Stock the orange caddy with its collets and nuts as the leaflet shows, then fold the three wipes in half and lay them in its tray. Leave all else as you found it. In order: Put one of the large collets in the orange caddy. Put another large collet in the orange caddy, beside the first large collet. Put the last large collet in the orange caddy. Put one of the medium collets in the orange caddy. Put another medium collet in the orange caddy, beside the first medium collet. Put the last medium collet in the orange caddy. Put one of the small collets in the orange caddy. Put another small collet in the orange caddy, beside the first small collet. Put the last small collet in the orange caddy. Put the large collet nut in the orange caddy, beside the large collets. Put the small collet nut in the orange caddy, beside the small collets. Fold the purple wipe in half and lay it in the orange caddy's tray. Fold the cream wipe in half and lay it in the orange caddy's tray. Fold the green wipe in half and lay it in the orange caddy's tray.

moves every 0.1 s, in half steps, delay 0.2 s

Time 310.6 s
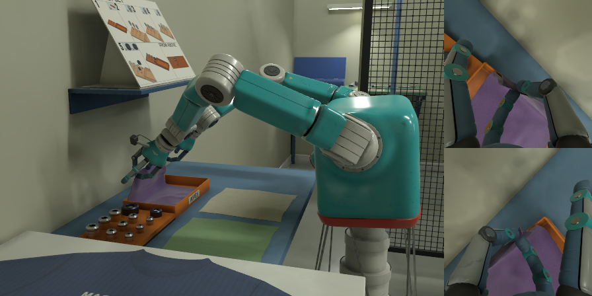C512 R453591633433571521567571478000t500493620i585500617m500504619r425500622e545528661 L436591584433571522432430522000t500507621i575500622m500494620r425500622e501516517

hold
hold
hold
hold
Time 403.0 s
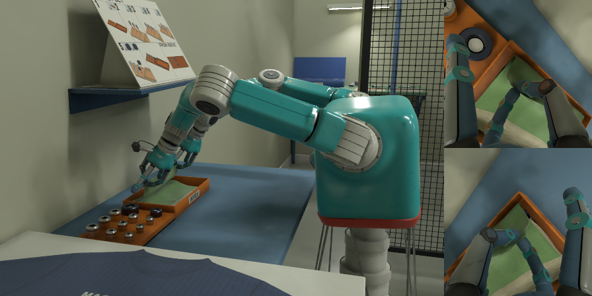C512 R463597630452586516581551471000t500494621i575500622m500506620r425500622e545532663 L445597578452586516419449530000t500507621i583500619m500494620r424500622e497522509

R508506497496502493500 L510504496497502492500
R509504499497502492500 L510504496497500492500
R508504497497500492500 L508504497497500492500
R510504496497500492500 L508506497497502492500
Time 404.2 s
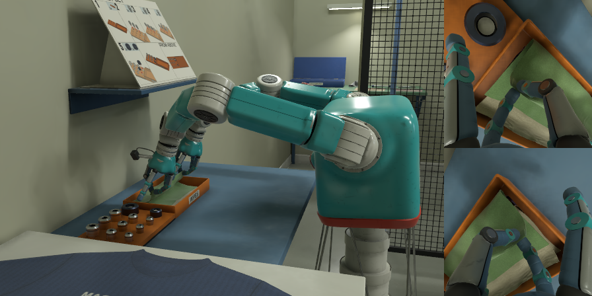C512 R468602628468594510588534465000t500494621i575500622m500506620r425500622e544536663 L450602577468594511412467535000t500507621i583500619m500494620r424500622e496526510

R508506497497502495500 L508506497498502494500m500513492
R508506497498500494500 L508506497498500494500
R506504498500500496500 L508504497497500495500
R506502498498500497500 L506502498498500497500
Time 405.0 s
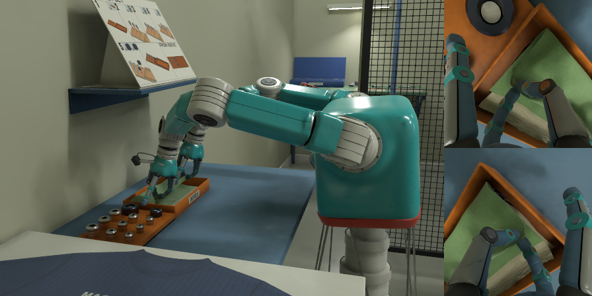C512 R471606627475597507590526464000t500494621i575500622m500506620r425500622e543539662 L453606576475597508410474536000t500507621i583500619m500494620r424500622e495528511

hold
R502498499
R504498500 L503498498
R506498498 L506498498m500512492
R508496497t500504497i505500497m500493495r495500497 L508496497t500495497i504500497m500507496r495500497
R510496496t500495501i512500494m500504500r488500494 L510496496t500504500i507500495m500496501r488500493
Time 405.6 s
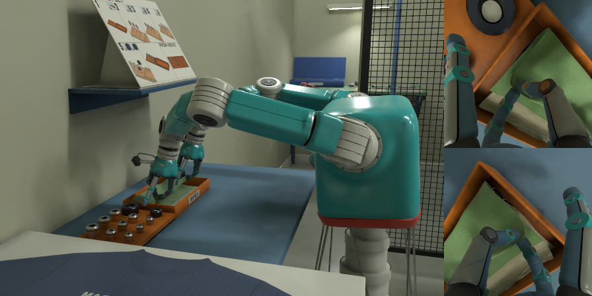C512 R471606627475597507590526464000t500494621i575500622m500506620r425500622e543539663 L453606576475597508410474536000t500507621i583500619m500494620r424500622e495528511

R510496496t500488503i515500491m500512503r485500491 L510496496t500511502i512500491m500488503r485500491
R508496497t500488503i513500491m500513504r487500491 L510496496t500512502m500486503r485500490
R508496497m500510503 L510496496t500508502m500490503r489500492
R510496496t500497500i505500496m500504501r495500496 L510496496m500495501
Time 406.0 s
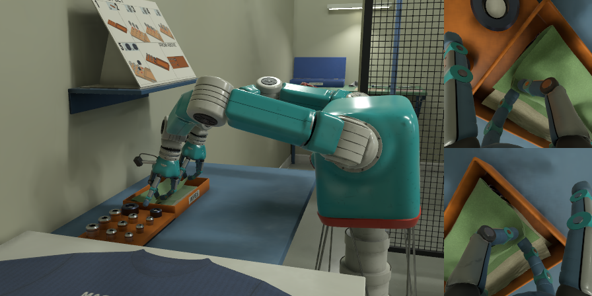C512 R472606627475597507590526464007t500489622i587500616m500510620r413500616e544538663 L454606575475597508410474536007t500511622i587500616m500491621r415500616e495528510

R510496496i505500496r495500496e501488497 L510496496i503500498
R510496496e502488499 L510494496
R511492495e502494503 L510492496
R514490496i503500497r497500497 L512490497
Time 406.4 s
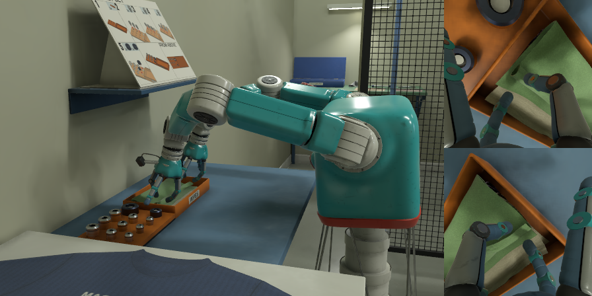C512 R474606626475597507590526464024t500481623i591500613m500518623r409500613e544537664 L456606575475597508410474536024t500519624i595500610m500481623r404500609e496527509

R511488495i503500497r497500497 L512488497i502500498
R511484495r497500497 L511486495e505484497
R513482494i502500498 L513482494
R513480494i502500498 L514478496
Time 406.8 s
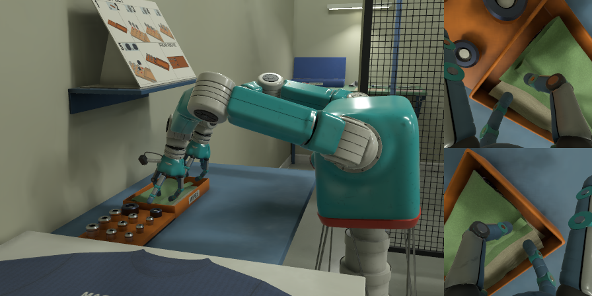C512 R476604625475597507590526464024t500481623i592500612m500518623r408500612e545534665 L458604574475597508410474536025t500519624i595500610m500481623r404500608e496524507

R511478495 L511480495
R510478496 L510480496
R509484499 L508482497
R506488498 L506486498
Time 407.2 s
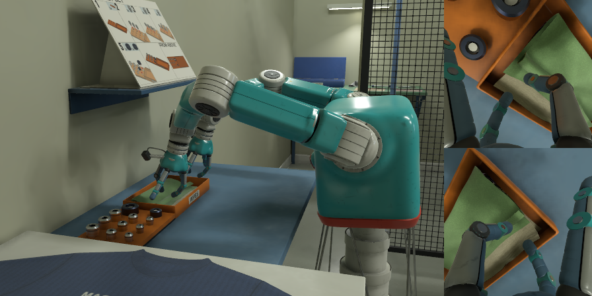C512 R479601624475597507590526464024t500481623i590500614m500518623r408500612e546532666 L460601573475597508410474536025t500519624i595500610m500481623r404500608e497522506

R503492498
L502496499
R502496499
hold
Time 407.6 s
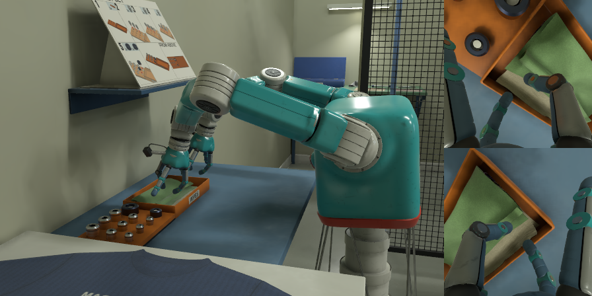C512 R480599624475597507590526464024t500481623i590500614m500518623r408500612e547531666 L462599573475597508410474536025t500519624i595500610m500481623r404500608e498520505

Rt500496500m500504500
R503496501t500488500m500513500
R507496500t500480500m500521500 L500496500
R513496501t500475500m500526500 L497496499
R517496504t500474500m500528500 L494496499
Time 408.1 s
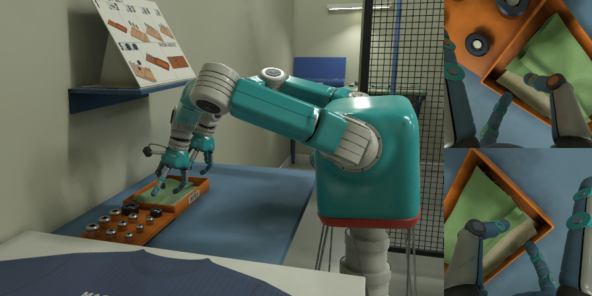C512 R480599624475597507590526464045t500470623i590500614m500529623r408500612e547530666 L461599573475597508410474536025t500519624i595500610m500481623r404500608e498520505

R522496505t500476500m500528500 L494498499497500499500
R529496505t500473499m500524500 L493498500496500500500
R537496505502500499500t500482500m500519499 L490496499494498502500
R540496508 L487496499493498500500
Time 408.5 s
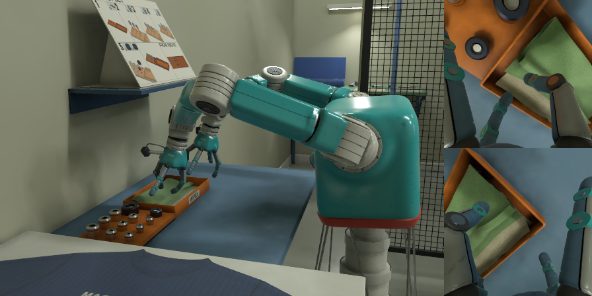C512 R485598625475597507590526464112t500437624i590500614m500562624r408500612e549529670 L460599572475597507410475536025t500519624i595500610m500481623r404500608e498521506

R546494509t500498500 L483496499491498501500
R551494510 L482498497489498502500
R556492514 L480496498489498502500
R559490515 L479496497488498500500
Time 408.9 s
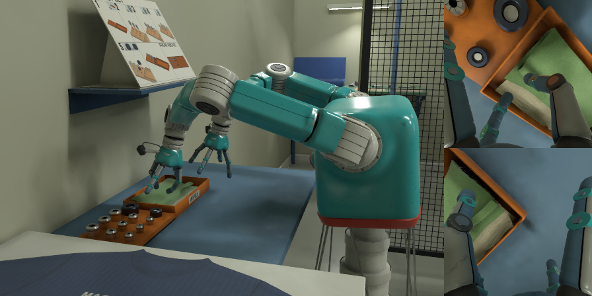C512 R493598627475597508590526464126t500427624i590500614m500573623r408500612e552527673 L456598572475597501410476536025t500519624i595500610m500481623r404500608e497522509

R560488516 L478496500487496501500
R560486519 L478496500488496503500
R559482522 L477496498488498503500
R559480522 L477496498488498500500
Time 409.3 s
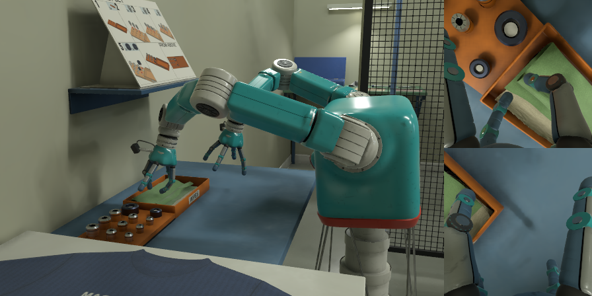C512 R506596630475596508590526464126t500427623i590500614m500573623r408500612e559524681 L451598572474596491409479536025t500519624i595500610m500481623r404500608e497523515

R559478522 L477496498488496500500
R557478523502500499500e543480527 L478496500489496502500
R556480521e544480524 L480500498489498502500
R555480519 L482502497489498502500
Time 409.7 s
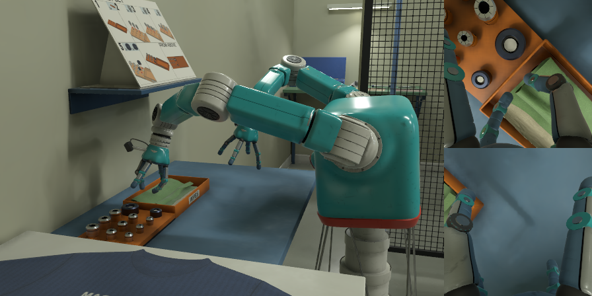C512 R518592635475596508590526464126t500427623i590500614m500573623r408500612e568520688 L446598571474595482409482536025t500519624i595500610m500481623r404500608e498527522

R552480522 L485506498492498503500
R549482521500498500500 L490512499494500502500
R543484515 L499514498496500500500
R537484514 L502514499
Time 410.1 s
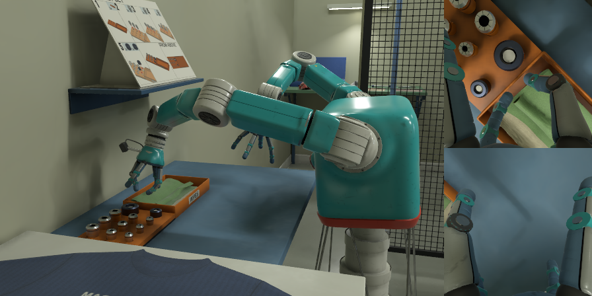C512 R530589640475596509590526465126t500427623i590500614m500573623r408500612e578517694 L442599571473593475408483536025t500519624i595500610m500481623r404500608e498531527

R532486513 L502510499
R528488511 L502508499
R524490508 L503506501
R518494505 L503504501
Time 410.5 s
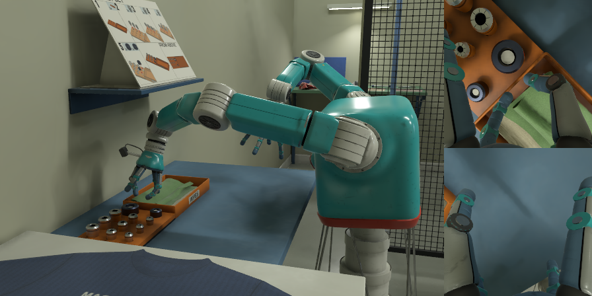C512 R537586643475596509590527465126t500427623i590500614m500573623r408500612e587516698 L442603571473593474408484536025t500519624i595500610m500481623r404500608e498533529

R512494504 L502502499
R508494502502500499500 L502500499
hold
hold
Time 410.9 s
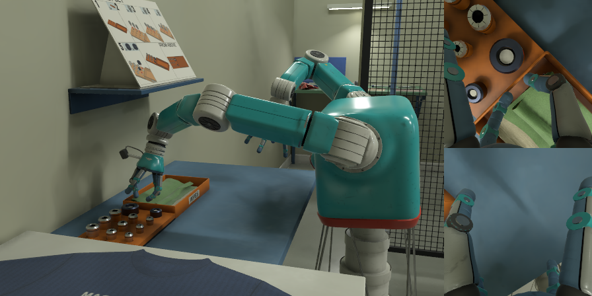C512 R541585644475596509590526466126t500427623i590500614m500573623r408500612e591516699 L442604571473593474408484536025t500519624i595500610m500481623r404500608e498534529

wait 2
L503498501
L504498502
L506498506
L507498507
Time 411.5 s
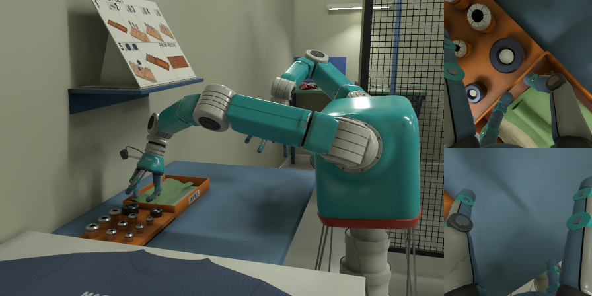C512 R541585644475597509590526466126t500427623i590500614m500573623r407500612e591516699 L442604571473593474408484536025t500519624i595500610m500481623r404500608e498534529

L507498507
L509500506
L510500505
L512500504
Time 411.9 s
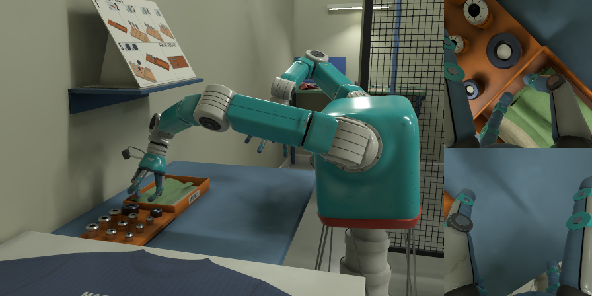C512 R541585644475597509590526466126t500427623i590500614m500573623r407500612e591516699 L444605573473593474408484536025t500519624i595500610m500481623r404500608e498534530

L513500501
L512500497
L511500495
L511498495
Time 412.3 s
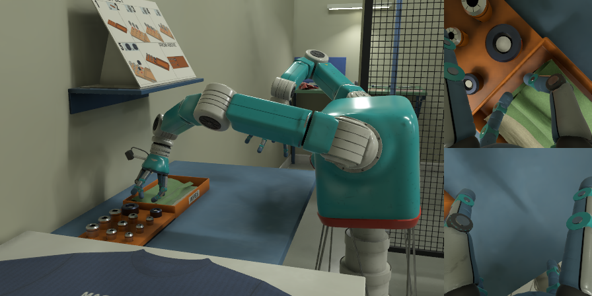C512 R541585644475597509590526466126t500427623i590500614m500573623r407500612e591516699 L446605573473593474408484536025t500519624i595500610m500481623r404500608e498534530

L511496495
L512496497
L512498497
L511498495
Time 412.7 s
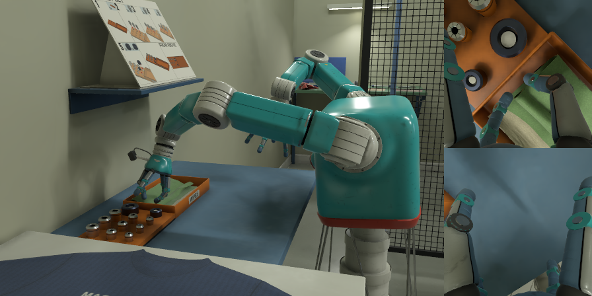C512 R541585644475597509590526466126t500427623i590500614m500573623r407500612e591516699 L448606572473593474408483536025t500519624i595500610m500481623r404500608e498532528

L513498494
L514496496
L512496497
L510496496
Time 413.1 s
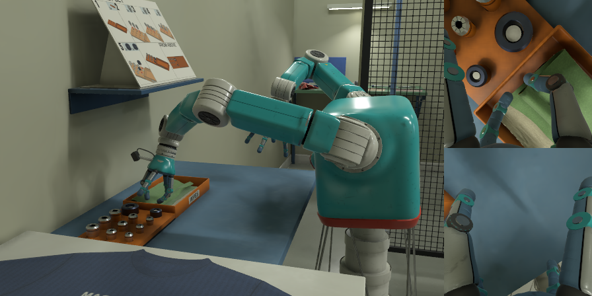C512 R541585644475597509590526466126t500427623i590500614m500573623r407500611e591516699 L450606571473593474408484536025t500519624i595500610m500481623r404500608e498530527

L510496496
Rr497500497 L510494496
hold
L504496500
